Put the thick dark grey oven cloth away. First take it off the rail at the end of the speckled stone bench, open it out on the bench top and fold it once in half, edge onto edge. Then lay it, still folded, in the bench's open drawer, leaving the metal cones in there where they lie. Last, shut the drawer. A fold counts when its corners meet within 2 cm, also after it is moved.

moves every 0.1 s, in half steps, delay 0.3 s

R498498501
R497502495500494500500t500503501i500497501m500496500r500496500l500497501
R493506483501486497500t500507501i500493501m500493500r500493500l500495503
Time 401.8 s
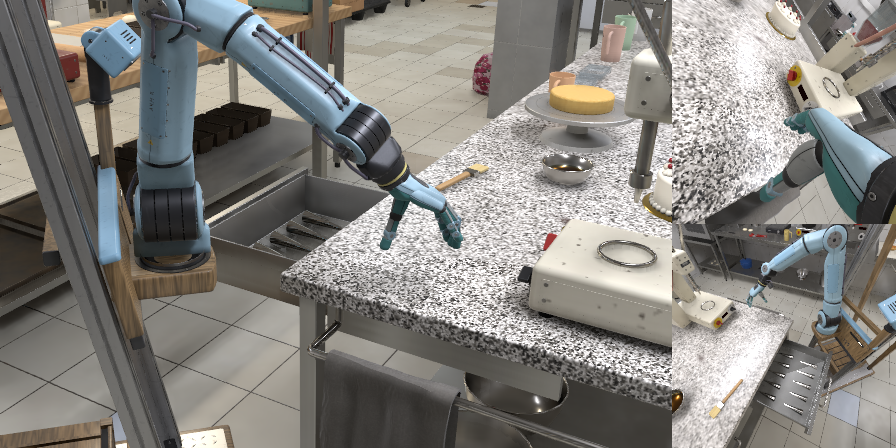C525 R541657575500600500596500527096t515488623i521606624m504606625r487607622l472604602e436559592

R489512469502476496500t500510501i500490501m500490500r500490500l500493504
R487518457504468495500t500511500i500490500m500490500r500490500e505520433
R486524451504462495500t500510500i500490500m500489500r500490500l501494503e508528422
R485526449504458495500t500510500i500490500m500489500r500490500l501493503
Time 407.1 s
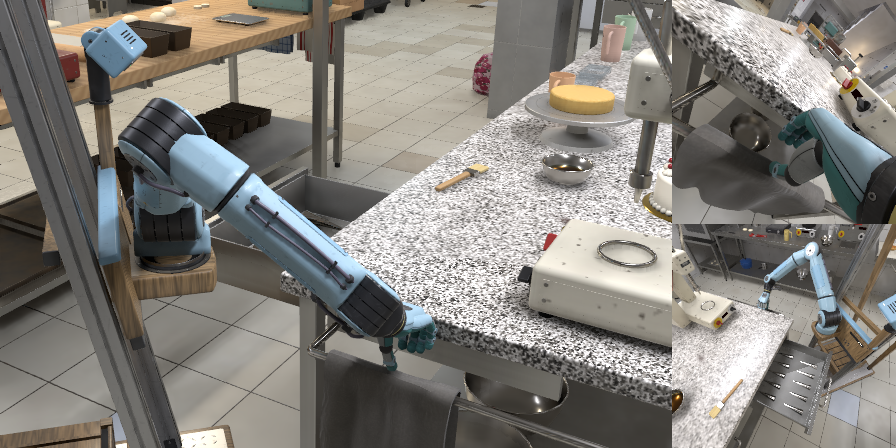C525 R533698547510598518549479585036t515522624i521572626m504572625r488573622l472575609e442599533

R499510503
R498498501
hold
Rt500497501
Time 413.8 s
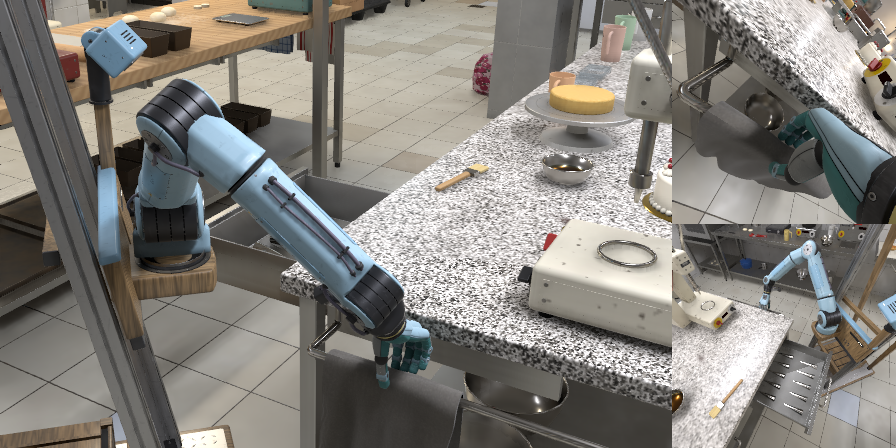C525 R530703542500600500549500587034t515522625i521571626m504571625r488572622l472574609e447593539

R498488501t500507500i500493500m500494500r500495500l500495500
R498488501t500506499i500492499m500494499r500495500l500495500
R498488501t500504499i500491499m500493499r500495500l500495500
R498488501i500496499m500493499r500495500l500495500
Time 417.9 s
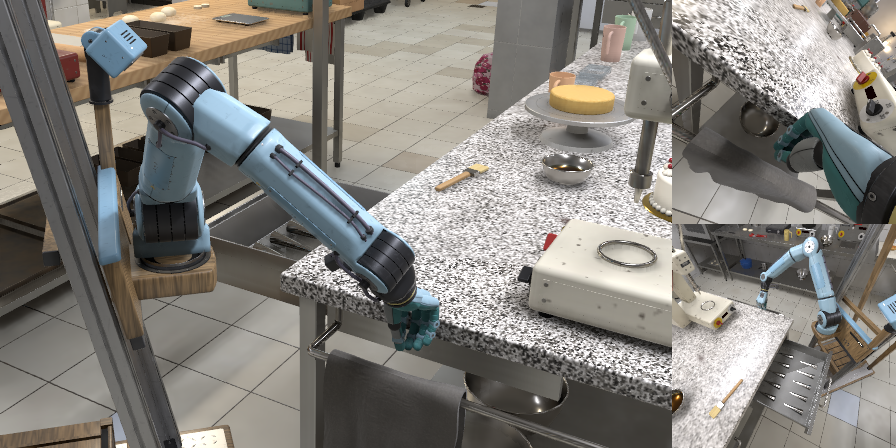C525 R534692549500600500550500587000t515542624i521552626m504550625r488551622l473553609e448587545

R493506479m500512499r500512499l501509499
R491508480t500496500l501505499
R491512480
R490516483
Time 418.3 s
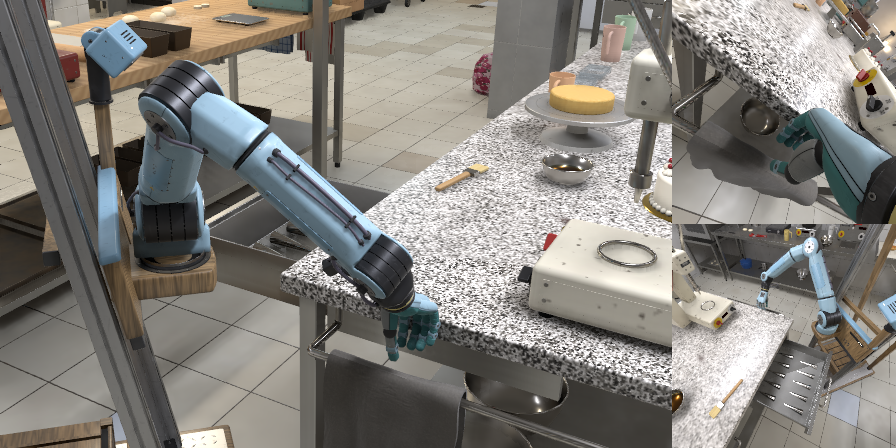C525 R533693546500600500550500587038t515520625i522573626m504573626r488573622l472574610e447588543

R490522487l500501500
R493526492498500501500
R495530496
R497532499
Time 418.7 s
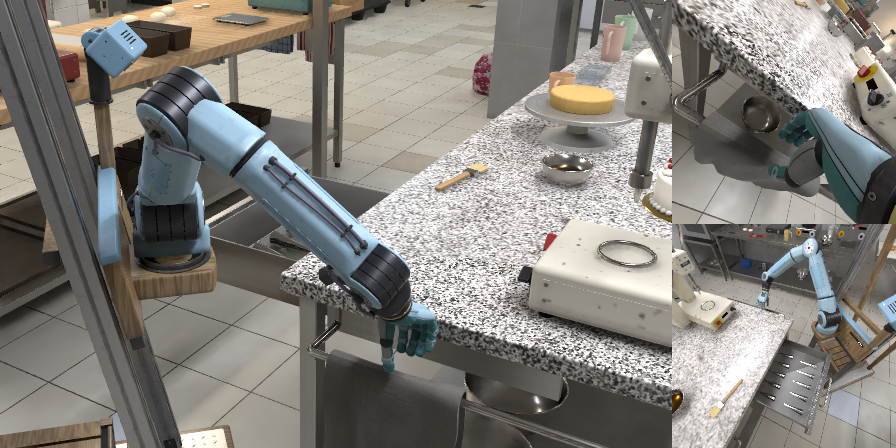C525 R531696542500600500550500587044t515517625i522576626m504577625r487577621l473578609e447590541

R498530501
R498526501500500500500
hold
R497506502
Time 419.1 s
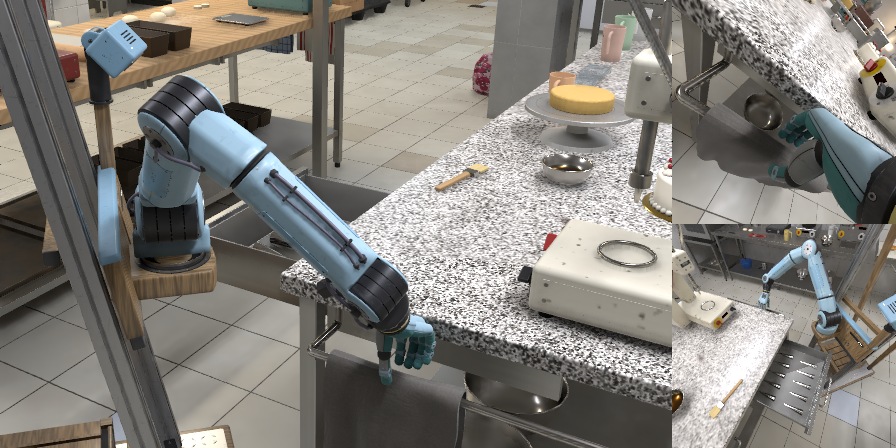C525 R531702541500600499550501587044t515517625i522576626m504577625r487577621l473579609e448593539

hold
hold
hold
Rt500502500i499498500m500499500r500499500l500499500
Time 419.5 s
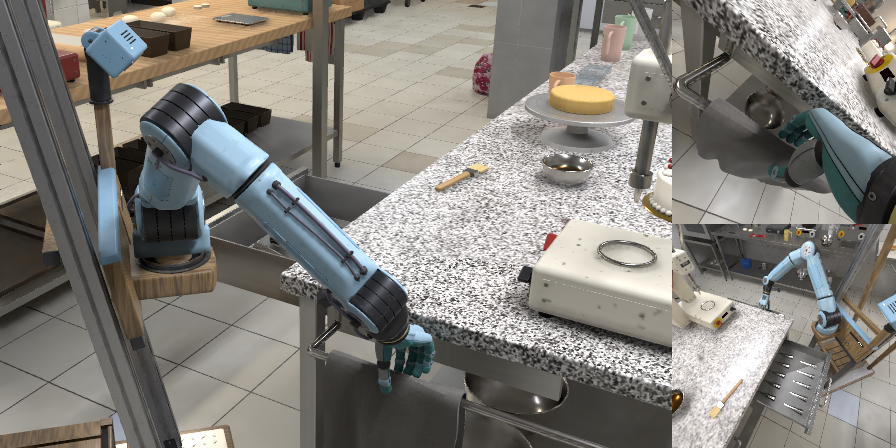C525 R531705541500600499549501587044t515517625i522576626m504577625r487577621l473579609e449595538

Rt500505500i499494500m500496500r500496500l500496500
Rt500506500m500495500r500495500l500495500
Rt500505500i500493500m500495500r500495500l500495500
Rt500505500i500493500m500495500r500495500l500495500
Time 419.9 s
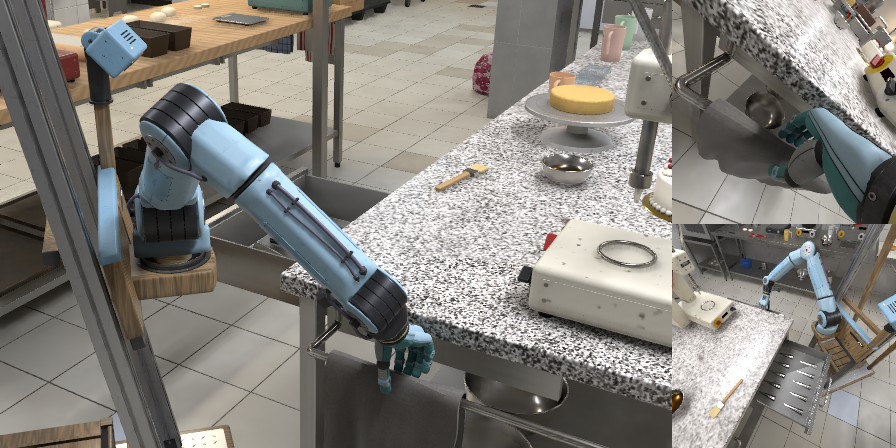C525 R531705541500600499550501587043t515518625i521575626m504576625r487576621l473578609e449595538

Rt500504500i500493500m500495500r500495500l500495500
Rt500505500i500492499m500495500r500495500l500495500
Rt500505500i500491499m500495500r500495500l500495500
R498498501t500505500i500491499m500495500r500495500l500495500
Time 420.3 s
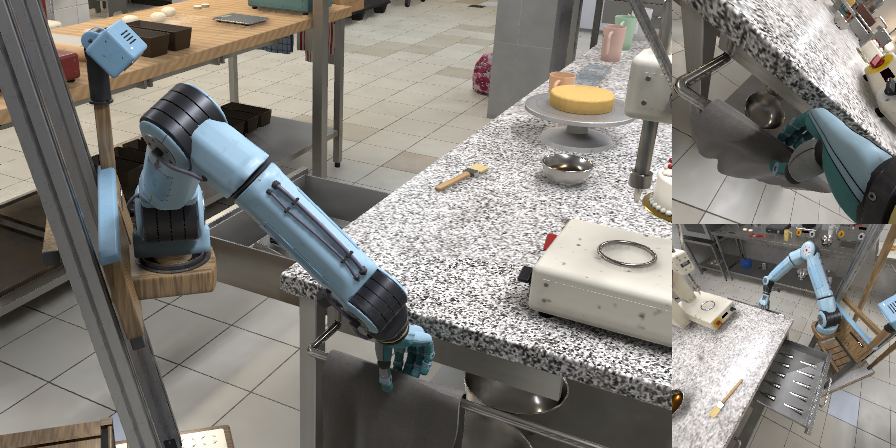C525 R531705541500600499550501587029t515525625i521568626m504570625r487569621l472572609e449595538

Rt500506500i500497499m500494500r500495500l500495500
Rt500503499m500494499r500495500l500495500
Rm500493499r500494500l500495500
Rt501511497i500491498m500496498r500493499l500495500
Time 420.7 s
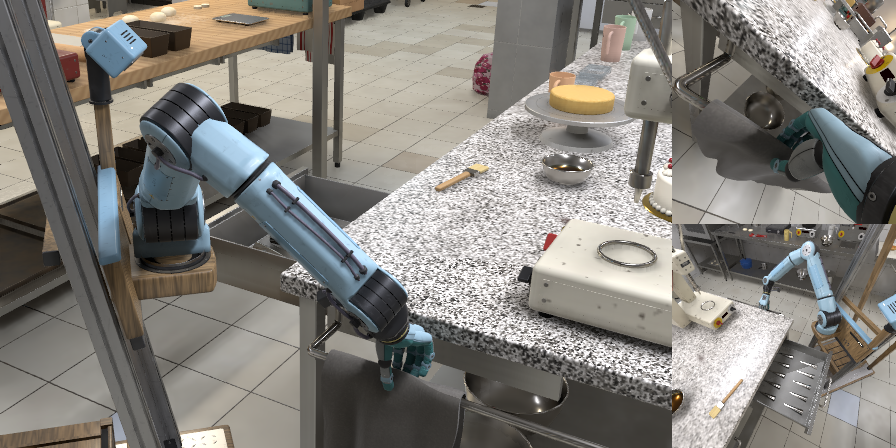C525 R531704541500600500549501587024t515527625i521565627m504565626r487564622l472565609e449594538

Rt501519495i500488497m500495497r501495498
Rt502526492i499485496m501493497r501494498
hold
Rr501495498
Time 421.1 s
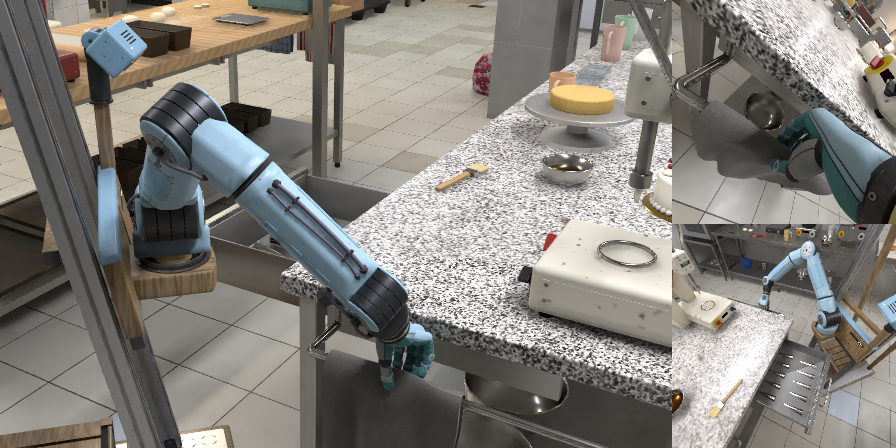C525 R531704542500600499549500587022t515527625i521563626m504564626r487562623l472559609e449594538

R497500499
hold
R497498499
R497494499r500495498
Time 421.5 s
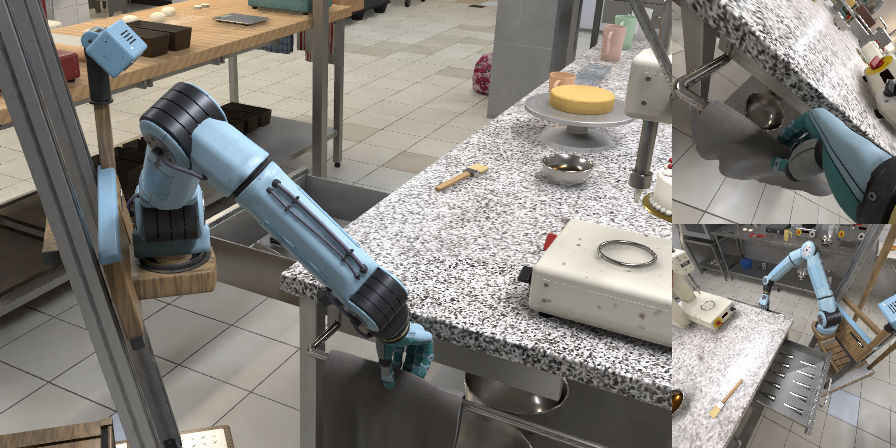C525 R531704541500600499549501587020t515529625i521564626m504564626r488562623l472558609e449594538

R497490499
R497488499
R497488499r500496499
R498488501
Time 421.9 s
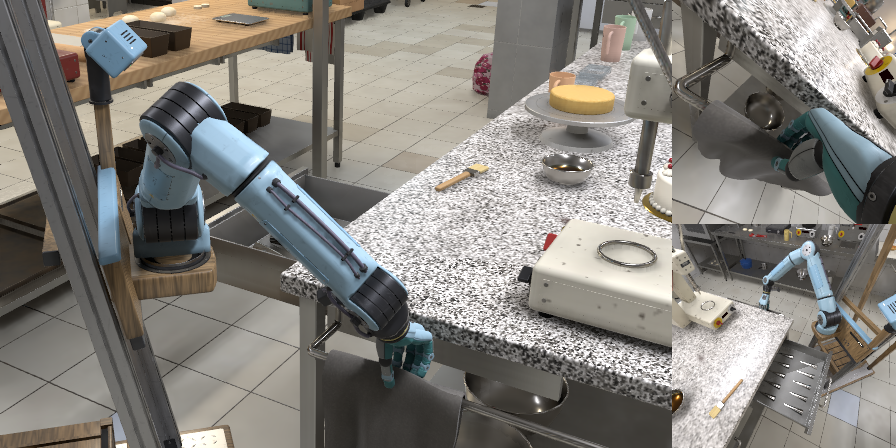C525 R531704541500600499549501587018t515530625i521563626m504564626r488562622l472558609e448594538

R498490501
R499494503t502514495i500491497r500498499l500499500
Rm500497499
R498494501i500490497
